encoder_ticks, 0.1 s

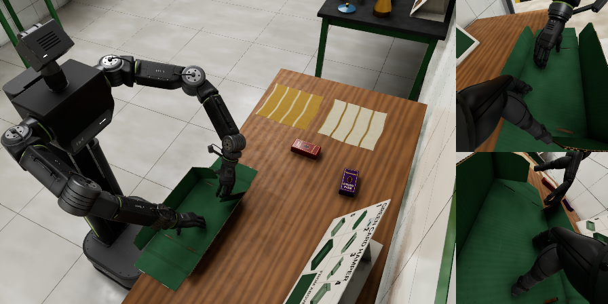R joints 91 12 -145 81 22 -1 83, 527 -28 815, 0 -1 -100, 50 86 -1, 81, tips 13 -10 103, 17 89 104, 4 90 105, -10 90 102, -23 87 86. L joints 80 33 -108 64 123 -56 -27, 541 161 879, -48 0 -88, -56 77 31, 81, tips 12 11 103, 18 -86 105, 3 -89 105, -10 -90 102, -23 -88 86. Torso joints 780. Base. Camera 1102 -529 2075, -38 54 -75, 85 52 -7
3084,2188,400,2966,2298,2041,2992,81,13,-10,103,17,89,104,4,90,105,-10,90,102,-23,87,86,2956,2426,818,2774,3443,1411,1743,81,12,11,103,18,-86,105,3,-89,105,-10,-90,102,-23,-88,86,780,0,0,2048

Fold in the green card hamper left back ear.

3087,2172,383,2956,2308,2049,3001,81,13,-10,104,17,89,105,3,91,106,-10,90,102,-23,88,86,2927,2368,849,2679,3467,1373,1668,81,12,11,103,18,-89,104,3,-90,105,-11,-90,102,-24,-88,85,780,0,0,2048
